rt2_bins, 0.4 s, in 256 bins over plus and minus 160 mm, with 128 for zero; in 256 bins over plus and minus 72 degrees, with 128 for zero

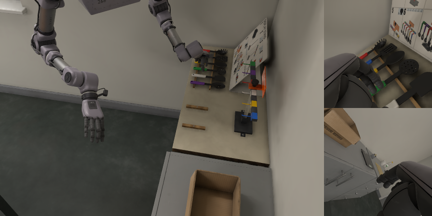R 368 -283 223, 33 -40 -85, 94 4 35, 96, tips 15 -12 123, 26 105 124, 5 106 125, -16 106 122, -40 102 103. L 129 467 99, 9 11 -99, 66 -75 -2, 32, tips 15 -23 124, 23 -71 125, 5 -71 125, -11 -40 66, -27 -38 59. Base. Camera 1154 -419 1148, -60 35 -72, 51 86 -1

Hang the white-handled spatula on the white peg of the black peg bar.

0 128 128 128 128 128 128 0 128 128 128 128 128 128 128 128 128 128 128 128 128 128 128 113 124 114 129 125 137 169 128 128 128 128 128 128 128 128 128 128 128 128 128 128 128 128 128 128
